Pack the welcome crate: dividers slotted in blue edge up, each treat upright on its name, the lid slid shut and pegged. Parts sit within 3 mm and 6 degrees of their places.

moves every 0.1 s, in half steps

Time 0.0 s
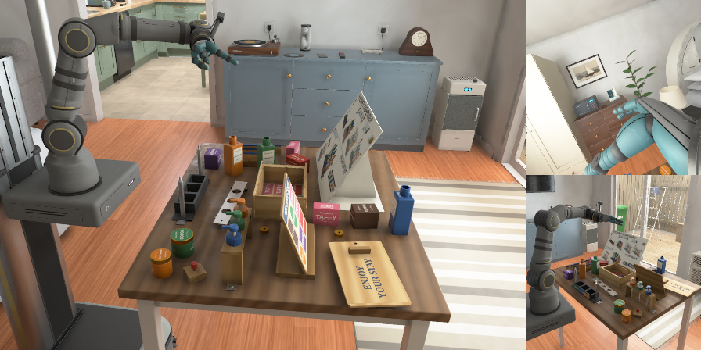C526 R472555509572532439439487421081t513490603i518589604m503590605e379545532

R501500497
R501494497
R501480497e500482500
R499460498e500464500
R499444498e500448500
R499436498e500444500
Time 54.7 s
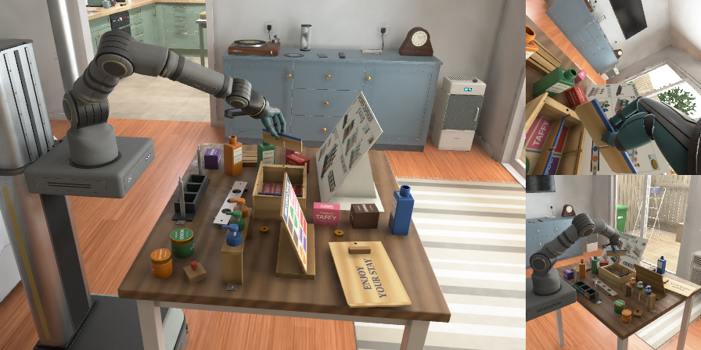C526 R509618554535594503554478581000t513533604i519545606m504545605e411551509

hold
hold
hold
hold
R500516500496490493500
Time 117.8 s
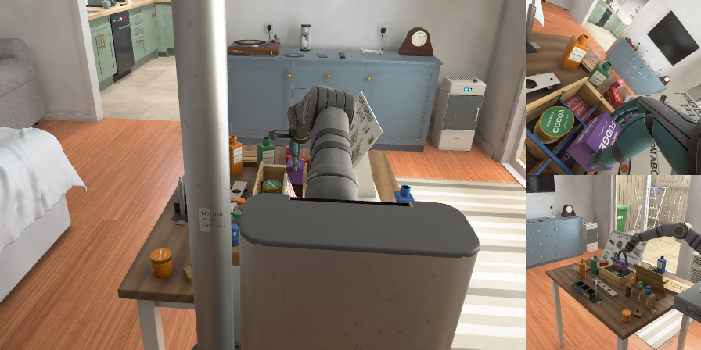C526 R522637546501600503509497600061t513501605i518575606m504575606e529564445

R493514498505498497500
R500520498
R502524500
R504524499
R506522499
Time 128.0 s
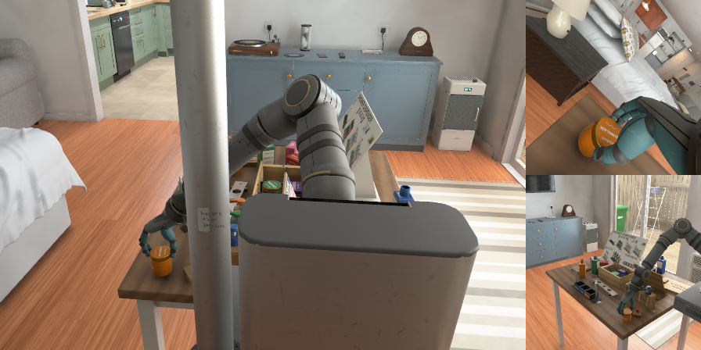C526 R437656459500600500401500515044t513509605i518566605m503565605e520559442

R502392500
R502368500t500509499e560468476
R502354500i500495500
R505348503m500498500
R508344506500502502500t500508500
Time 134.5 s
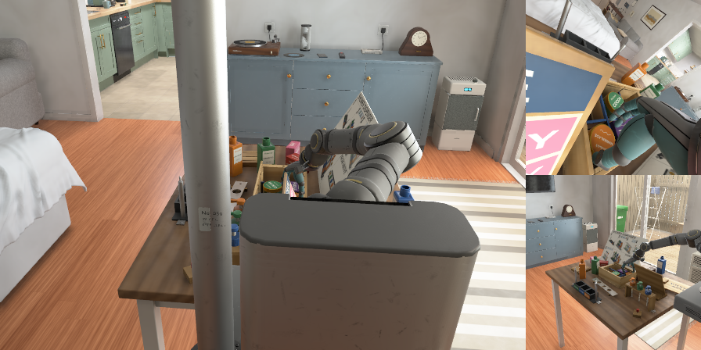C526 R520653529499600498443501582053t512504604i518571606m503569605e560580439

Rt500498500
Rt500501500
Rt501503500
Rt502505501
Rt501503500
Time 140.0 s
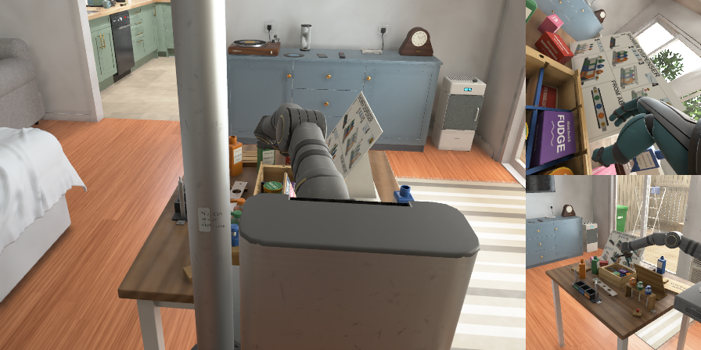C526 R533642538526596498579480559049t513508605i518570606m503570605e517576449

hold
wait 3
R502472500t500494500i500506500m500506500
R502440500t500489500i500512500m500512500
R502398500
R503372497500498500500e513444480
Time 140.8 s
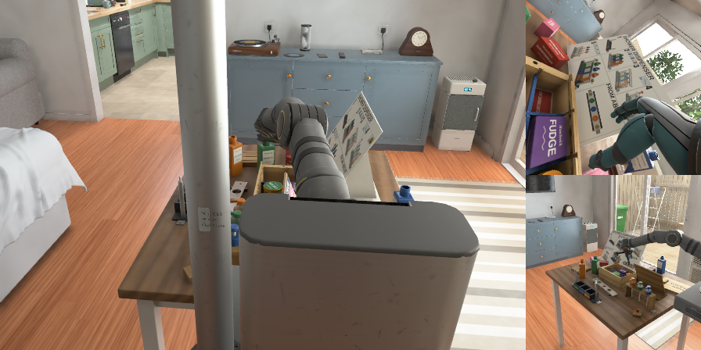C526 R533635538526596498579480558068t513499605i518580606m503580605e517572448

R511356493498492500500
R526354487497484503500t500499500
R549374475492468510500
R572402465489454515500
R589442454488442518500
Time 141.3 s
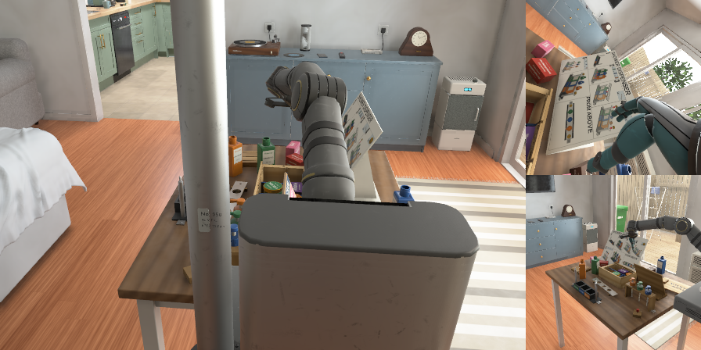C526 R539608535522597498570485570073t513496605i518582606m503582605e525554439

R597470450488434519500
R598490448490432519500
R599496450493432520500
R599502450494432518500
R597508452496434517500e612508445
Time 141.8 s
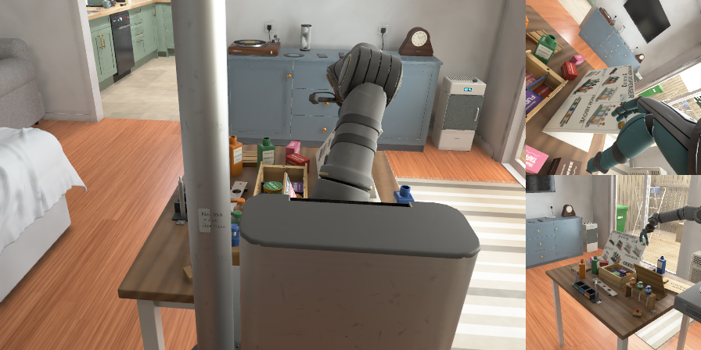C526 R558605524510600499531498595073t513496605i518582606m503582605e543543422

R590534456498440517500
R579562463500448515500
R557594473501460512500
R537610482500474506500
R518612491501486504500
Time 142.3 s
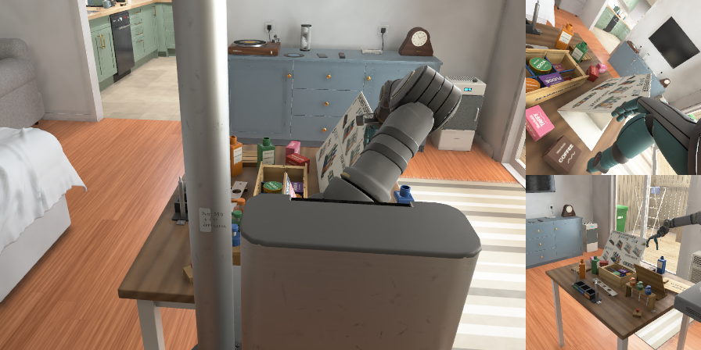C526 R572618517501600500497500600073t513496605i518582606m503582605e563551416

R509606496
R503600497
R500594500
R500590500
R500588500
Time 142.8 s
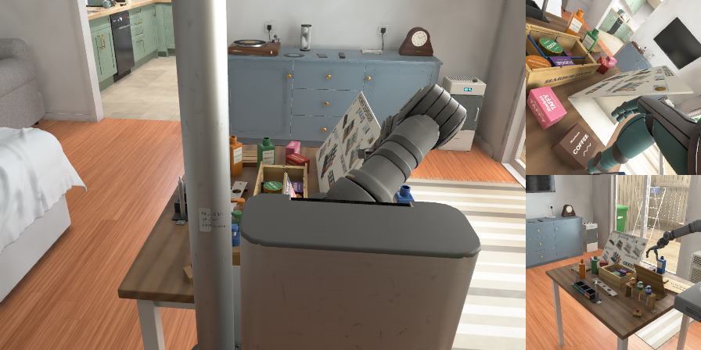C526 R573638517500600500495500600073t513496605i518582606m503582605e567558420

R500580500
R500570500
R500546500
hold
hold
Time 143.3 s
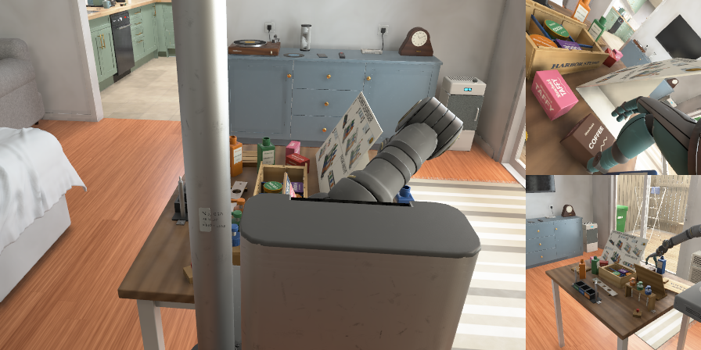C526 R573651517500600500495500600073t513496605i518582606m503582605e569564424

hold
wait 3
R498514500t500504500i500496500m500495500
R496528499
R496540499t500504500i500496500m500495500
R496542501t500504500i500497500m500495500
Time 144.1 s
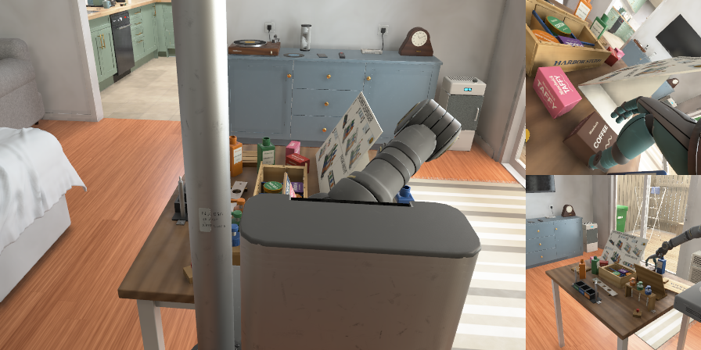C526 R572655517500600501495499600064t513500605i518577606m503577605e569566425

R500530500t500504500i500496500m500495500
Rt500504500m500495500
Rt500504500i500496500m500495500
Rt500504500i500497500m500495500
Rt500504500i500496500m500495500
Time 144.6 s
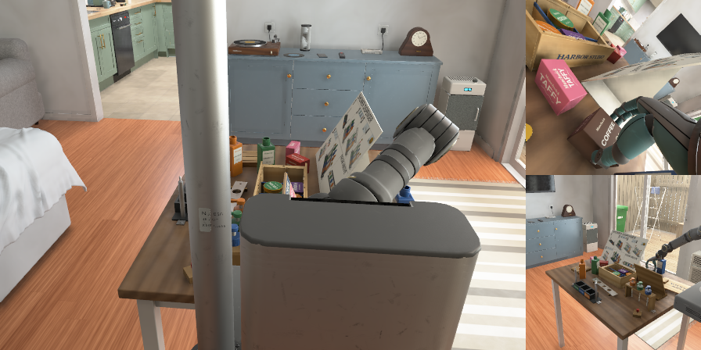C526 R572659517500600501495499600052t513506605i518572606m503570605e569568426

Rt500503500i500496500m500495500
Rt500499500i500496500m501500500
Ri500496500m500501500
Ri500495500
R500500500t500502500i500499500m500498500
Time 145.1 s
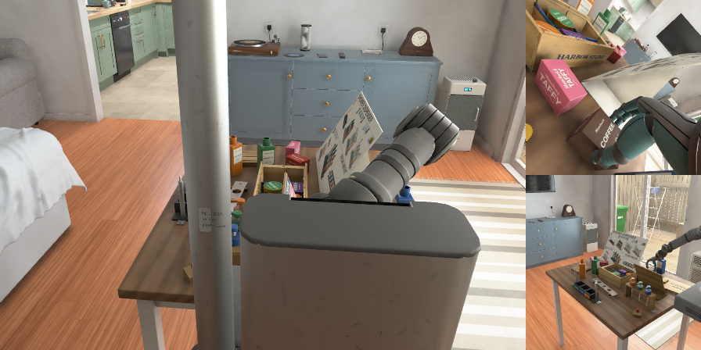C526 R572659517500600501495500600050t513505605i518567606m503569606e569568426

Rt500508499i500498499m500497499
Rt501512499i500495499m500496499
hold
Rt500512499i500492499m500494499
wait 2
R500472500t500510499
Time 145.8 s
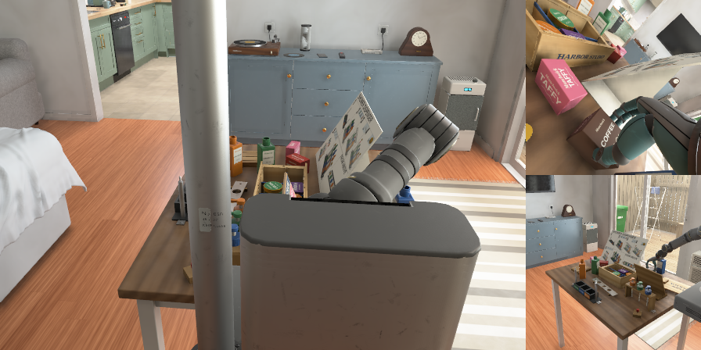C526 R572659517500600500495500600046t513508604i518567605m503567605e569568426

R500442500t500509500i499494500m500495500
R500402500m500496500
R500378500e491444465
R500360500t501509499i500495499e488442462
R498352500e484444461
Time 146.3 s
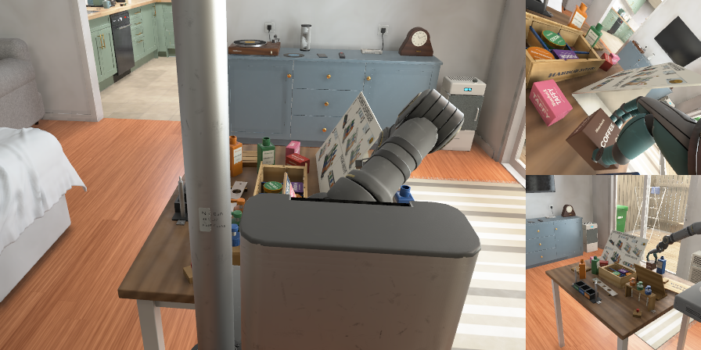C526 R572641517500600501495499600046t513507605i517566605m503567606e567559421

R494346501e478444464
R486344502502502500500t500508500e473446466
R460352506510502499500e461440467
R432368509518504499500e448436466
R392406515529506499500i500496500m500497499e430432470
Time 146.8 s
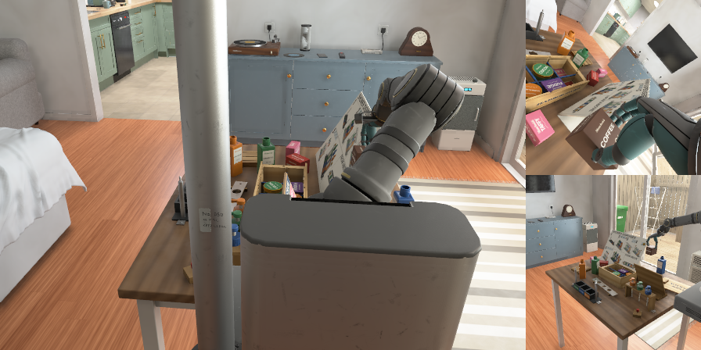C526 R567610518501600505496495600047t513507604i518566605m503566606e561547414

R365442520534508497500e412434479
R345476523532508498500
R338492527525508500500
R334496528507508502500
R337496531493508504500
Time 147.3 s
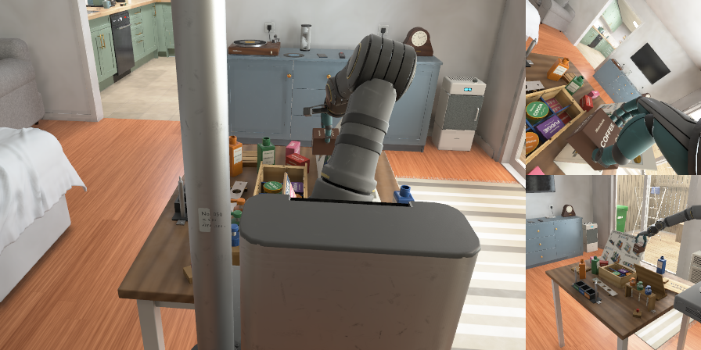C526 R537604523503597523501477597047t513507605i518567605m503566605e540536414

R347502531478508504500
R361516529472508503500
R382544524470508504500
R404570520474506503500
R433598513482504503500
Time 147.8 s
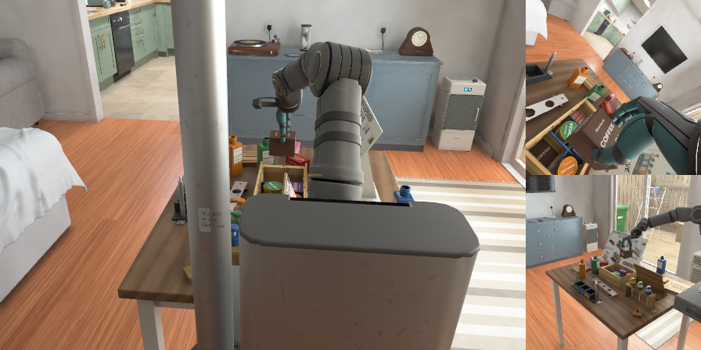C526 R510609529501600506507494600047t513507605i518567605m503567605e528542426

R457612509488502501500
R478612504
R490602501
R498588499
R502572500
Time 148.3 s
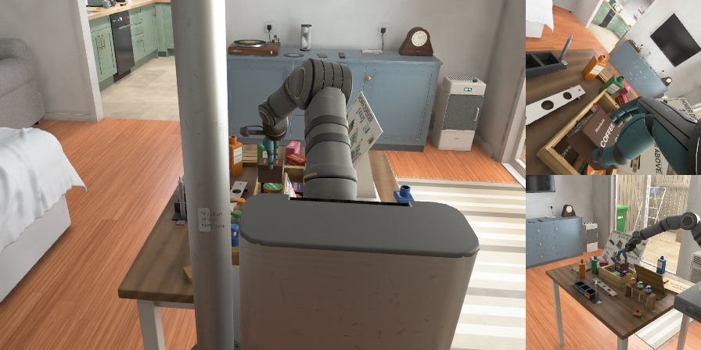C526 R504631530501600500508500600047t513507605i518567605m503567605e523550435

R502548500e500518515
Re504510509
hold
hold
Rt499508500
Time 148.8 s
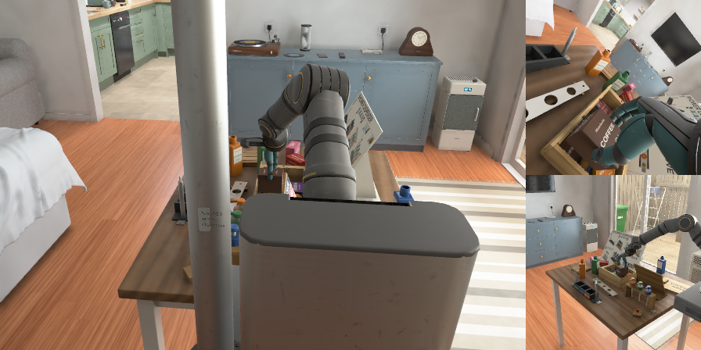C526 R504637530501600500508499600047t513507605i518567605m503567605e523552437

hold
hold
hold
hold
R504500501500498500500
R505502505500496500500
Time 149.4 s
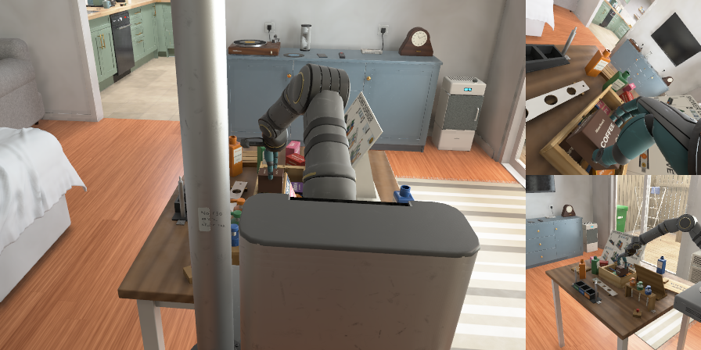C526 R504637530501600500508499600047t512507605i518567605m503567605e523552437

R505510505
R503518503
R502524500
R500524498
R499524496
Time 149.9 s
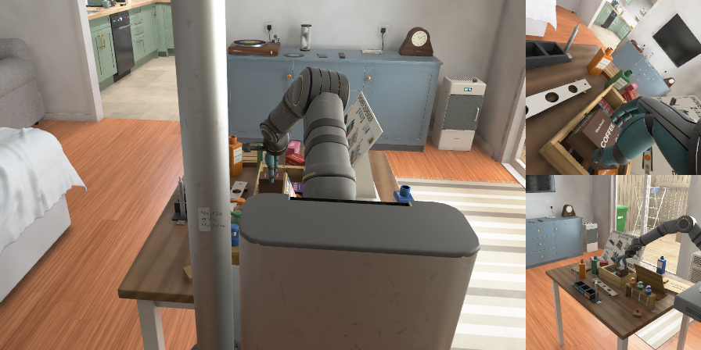C526 R504640530501600500507500600047t512507605i518567605m503567605e523554439

R497522497
R497522495
R497520497
R500520498
R500518500500498500500
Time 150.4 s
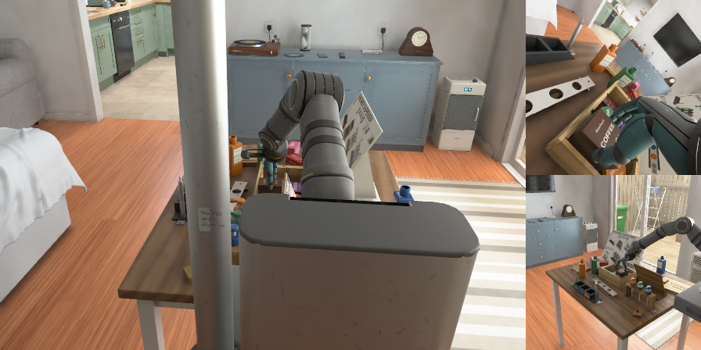C526 R504645530501600500507499600047t512507605i518567605m503567605e522555440

R502518500500494500500
R502514501500492500500
R502512501500490500500
R502508501
R502506500500494500500
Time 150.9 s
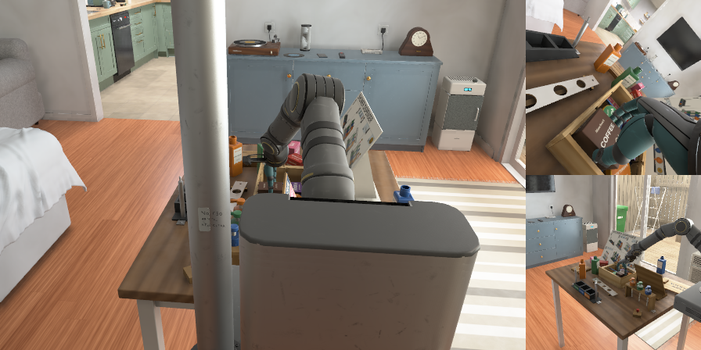C526 R504648530501600500502500600047t512507605i518567605m503567605e523557441

R502502500
hold
hold
hold
Rt499495500i500504500m500503500
Rt499494500
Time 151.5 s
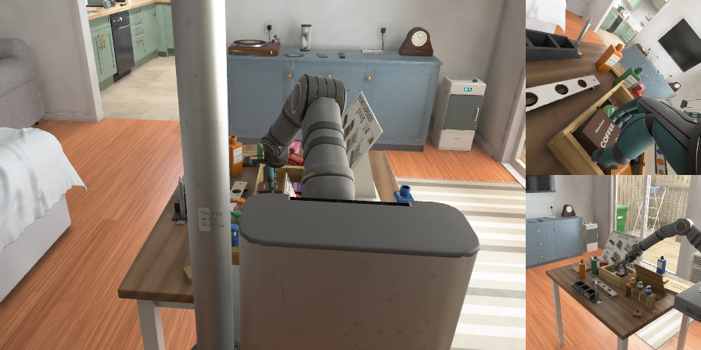C526 R504649530501600500500500600048t512506605i518567605m503567605e523558441

Rt499493499i500504500m500503500
Rt500497499i500501500
Rt500501500
Rt500503500
hold
hold
Rt500501500
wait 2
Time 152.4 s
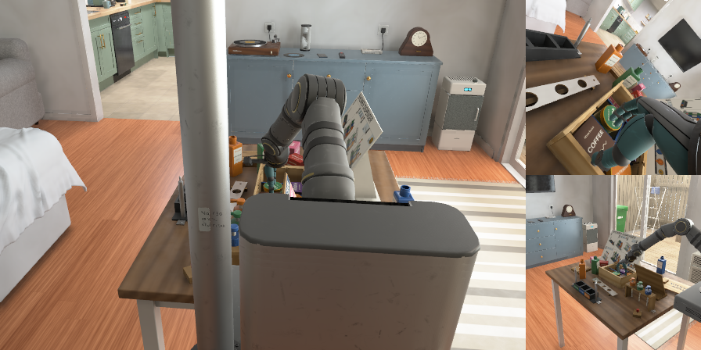C526 R504649530501600500500500600054t512504604i518570605m503570605e523557441

R502482500
R502466500
R502456500
R502458500
R502470500
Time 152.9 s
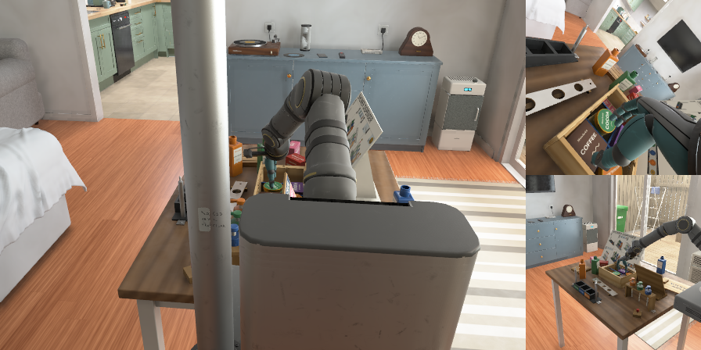C526 R504643530501600501500499600053t512504604i518570605m503570605e525555439

hold
hold
hold
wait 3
R502474500t501500500i500504500m500504500
R504446499
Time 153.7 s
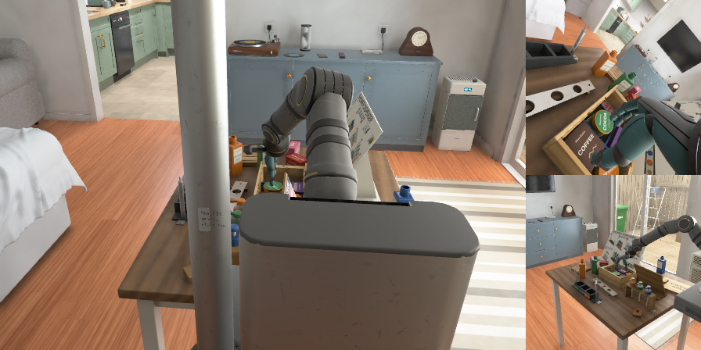C526 R504640530501600500500500600055t512504604i518572605m503572605e525554438

R516406496502502501500
R531386490506504500500
R563394482513506501500
R596418473519508501500
R625452466515510502500
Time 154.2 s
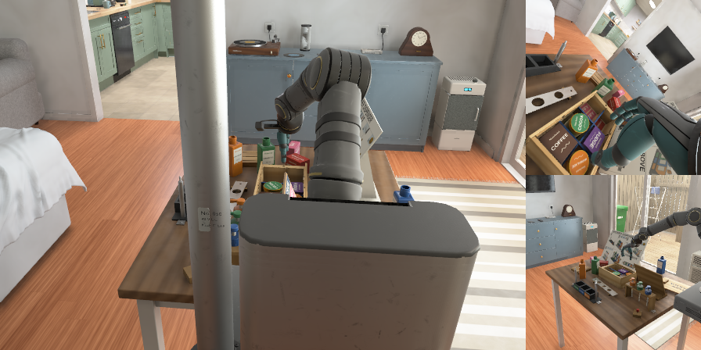C526 R515620527500600508504492600057t512504604i518574605m503574605e530544429

R641478462509512502500
R641500464496514501500
R630518469486512502500
R604548478482510501500
R576576483484506502500
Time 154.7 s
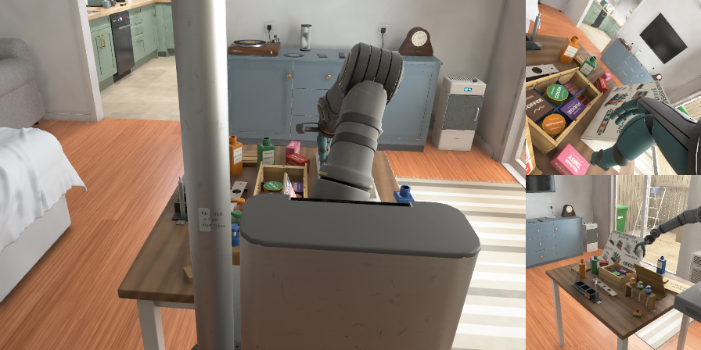C526 R540623520500600504512496599057t512504604i518574605m503574605e541541422

R549600490490504501500
R529612493
R514608497
R506598499
R502582500
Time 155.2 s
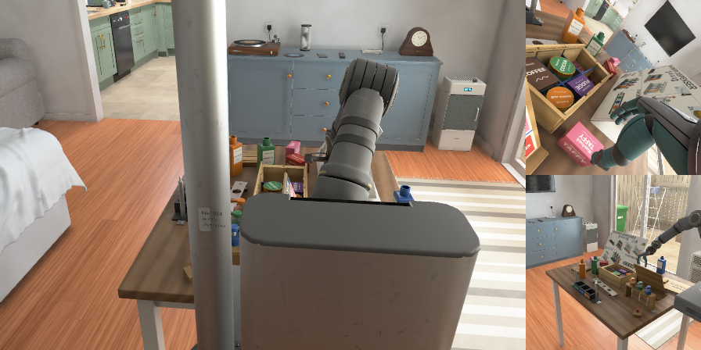C526 R545644519500600500513500599057t512504604i518574605m503574605e542548430

R500568500
R500544500
hold
hold
R500500498
R500500498498500500500
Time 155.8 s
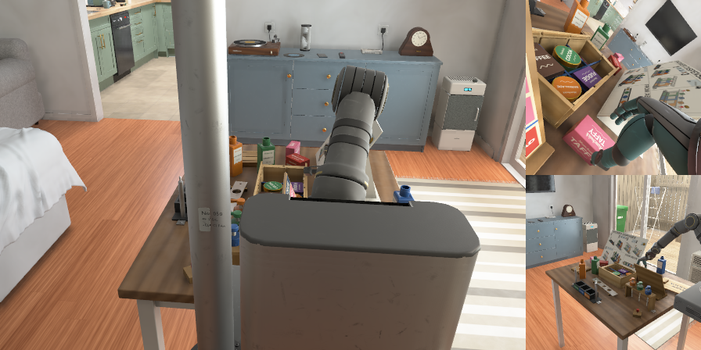C526 R545652519500600501513499599057t512504604i518574605m503574605e540552434

hold
hold
hold
hold
R498512499t500506500i500495500m500495500
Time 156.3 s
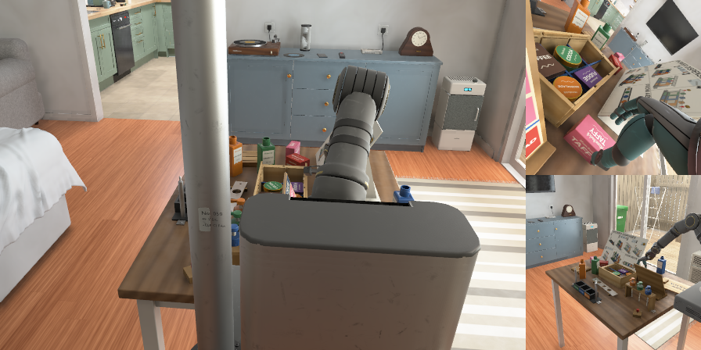C526 R545652519500600500513500599057t512504604i518574605m503574605e540552434

R495526497
R495538497t500506500i500495500m500495500
R498540499t500505500i500495500m500495500
R500528500t500505500i500495500m500495500
Rt500504500i500495500m500495500
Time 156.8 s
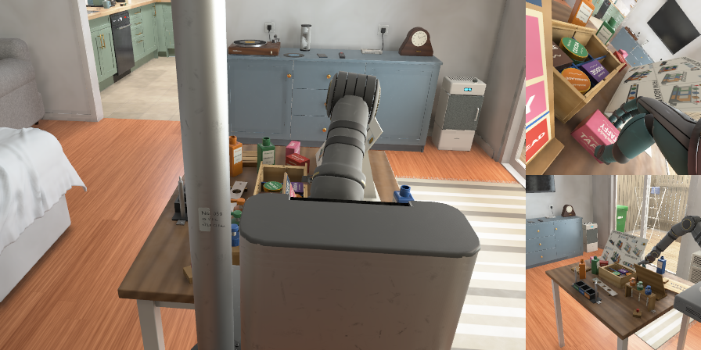C526 R544658518500600500513500599040t513513604i518566605m503565605e538555437

Rt500504500i500495500m500495500
Rt500504500i500495500m500495500
Rt500504500i500495500m500495500
Rt500501500i500494500m500495500
Rt500502500i500498500m500499500
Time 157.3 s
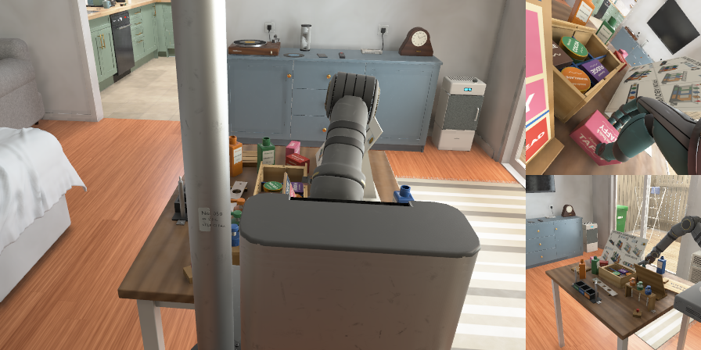C526 R544659518500600500513500599032t513515605i518560606m503560606e538555438

Rt500507499i500497499m500499499
Rt501512498i500495499m500498499
Rt501512498
Rt501512498i500492498m500495499
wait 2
R500474500t501510498i499494499
R500448500
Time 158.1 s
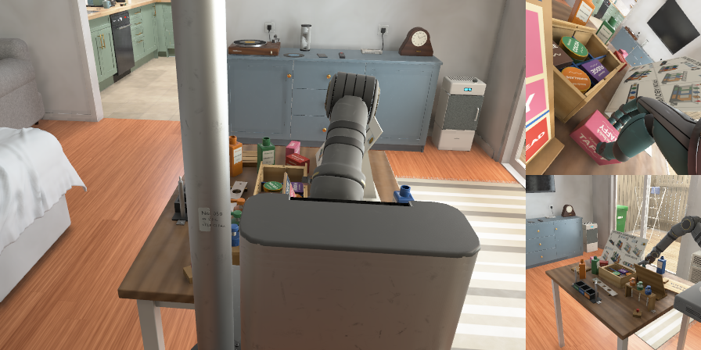C526 R544658518500600500513500599030t513517604i518559605m503560606e538555438

R502412500t500509499m500496499e526458456
R502390500i500494499e533452444
R502372500t500508499m501497499e536450437
R500362498i500495499e529452435
R499356496502500500500e518452433
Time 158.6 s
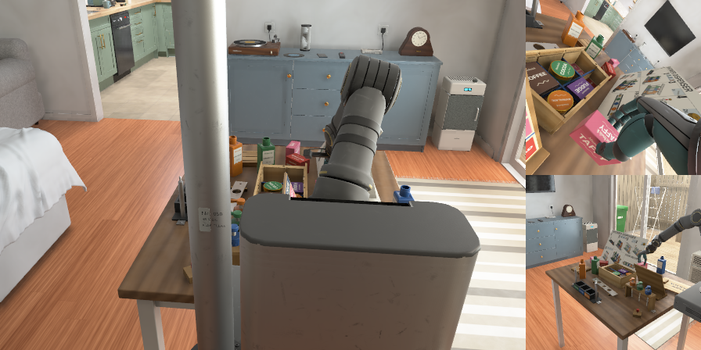C526 R544637518500600500513500599031t513516605i517559606m504560606e543546427

R497354488506500499500m500497499e503450429
R490358469518500497500
R483372449528500497500
R477412442531498498500
R478454446528498497500
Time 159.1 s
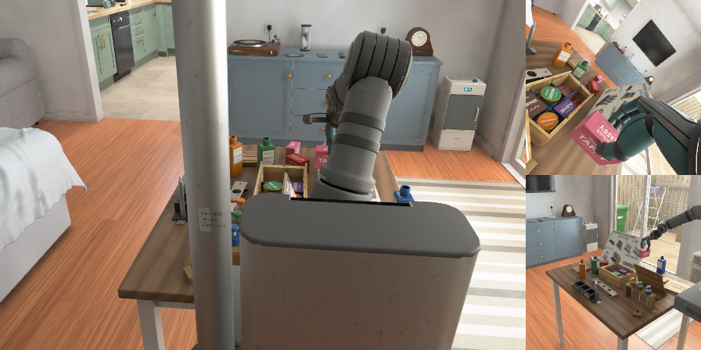C526 R542609512501599513513487598031t513516605i517559606m504560605e539534409

R480488454524498498500
R480500455524498498500
R478500456522498498500
R468498463520498499500
R460498473516498500500
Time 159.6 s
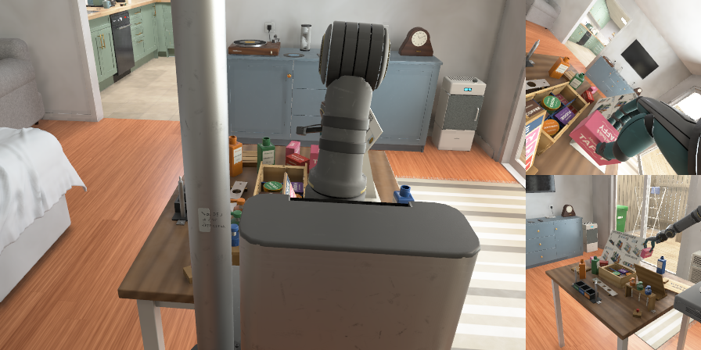C526 R537608503502596529511470595031t513516605i517559606m504560605e528529399

R467498486
R482498492506500499500
hold
R500500500
hold
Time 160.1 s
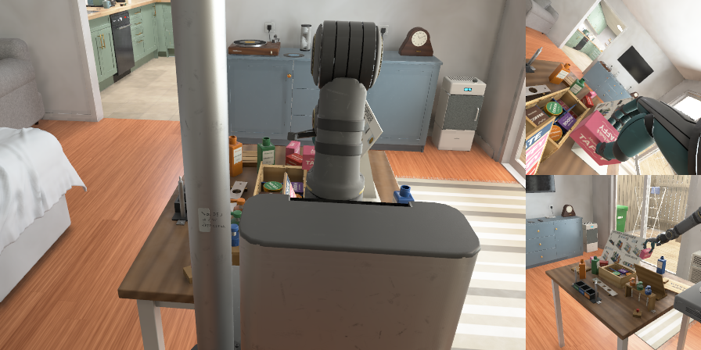C526 R533607501503594534510466593031t513516605i517559606m504560605e525529396

hold
B500498500
B499490500
B497478500
B496466499
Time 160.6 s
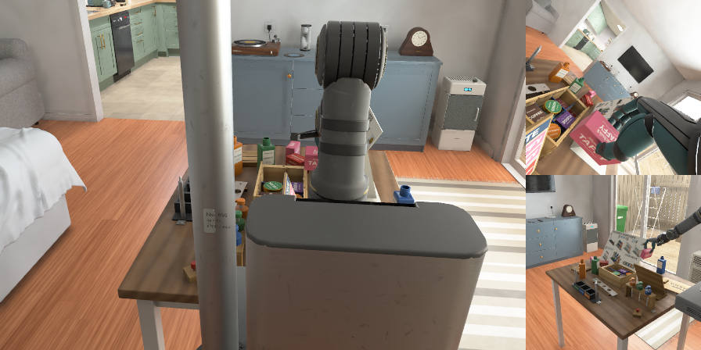C526 R536608501503594534510466593031t513516605i517559606m504560605e529529395

B494455499
B493445499
B493438499
B493434499
B492432499
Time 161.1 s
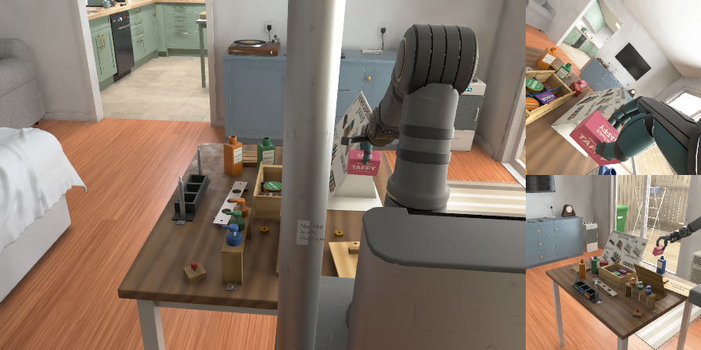C526 R565608495503594534511466593031t513516605i517559606m504560605e557529390

B491432499
B492435499
B493440500
B494448500
B495457499
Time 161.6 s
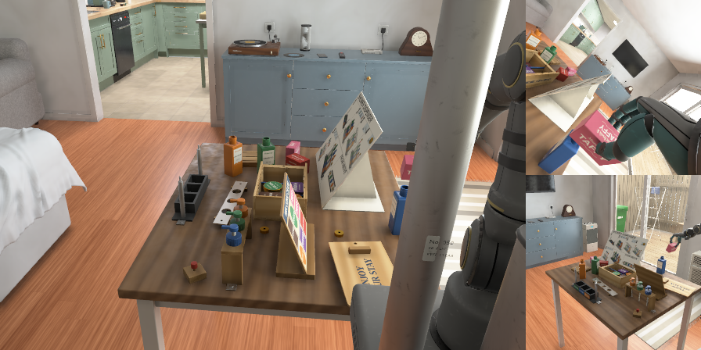C526 R597608488503594534511466593031t513516605i517559606m504560605e588529383

B496468499
B498480500
hold
B500497504
B501494511
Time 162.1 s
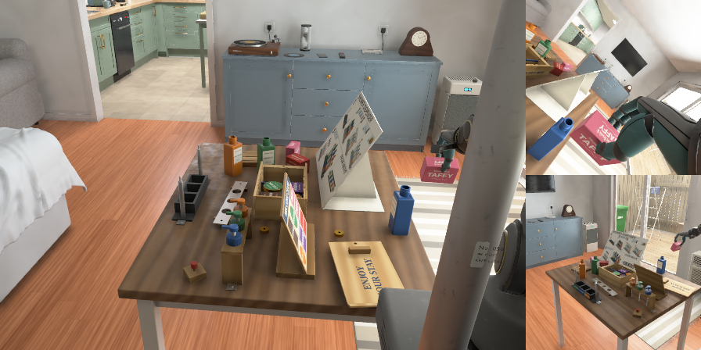C526 R606608486503594534511466593031t513516605i517559606m504560605e598529381

B503488519
B504483525
B505479532
B506475539
B508471546
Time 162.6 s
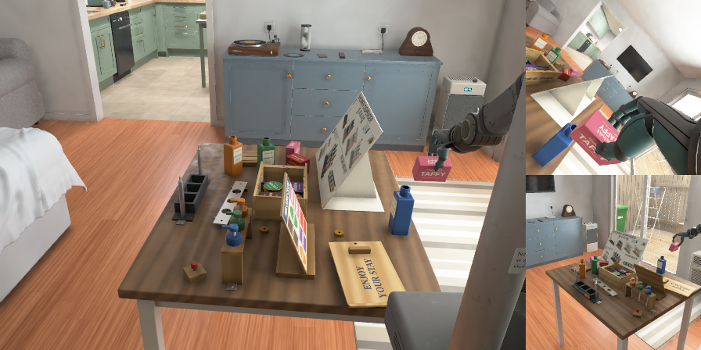C526 R602607488500594534501466594031t513516605i517559606m504560605e604529383

B509467552
B510463557
B510460563
B512457568
B513454573
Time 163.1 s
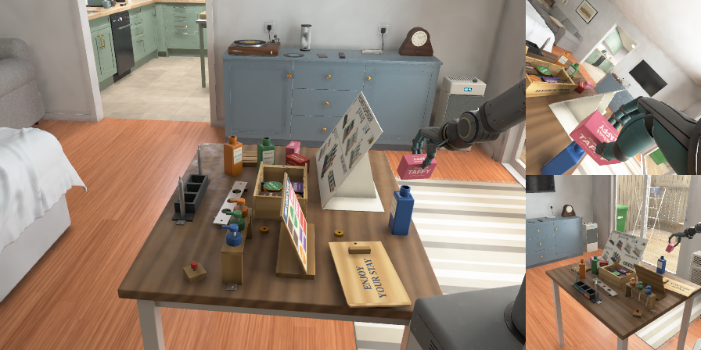C526 R593607491493594534482466592031t513516605i517559606m504560605e618529388

B514451577
B514449580
B515448583
B516446586
B517445588
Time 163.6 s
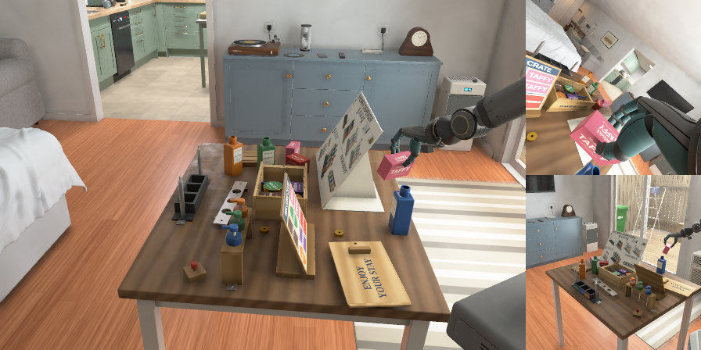C526 R581607492483594530456466583031t513516605i517559606m504560605e633529401

B517444589
B517443590
B517443590
B517443590
B517444589
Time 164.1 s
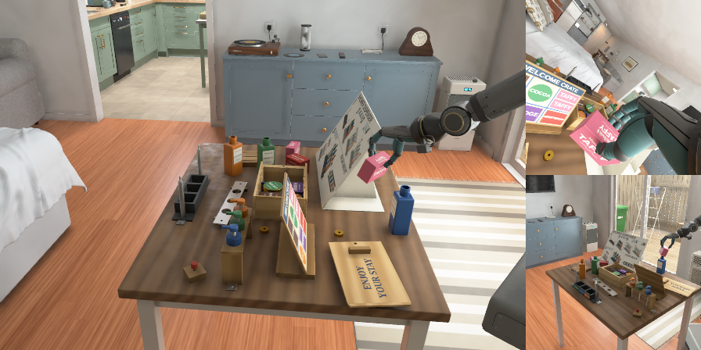C526 R568607489475594523432466565031t513516605i517559606m504560605e646529419

B516445587
B516447585
B515449582
B514450579
B513452575
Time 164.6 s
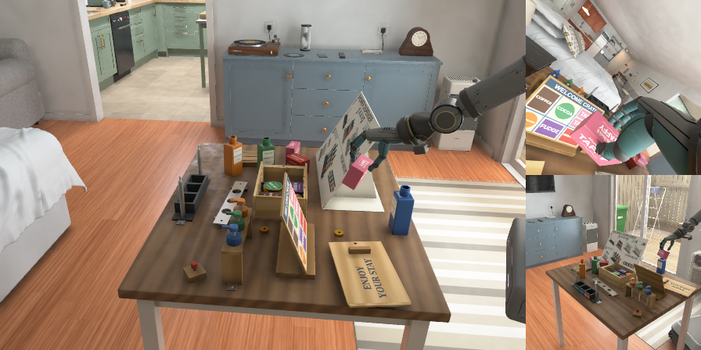C526 R557607482469594515416466542031t513516605i517559606m504560605e652529439

B513453570
B512456565
B511461560
B509466555
B508470550
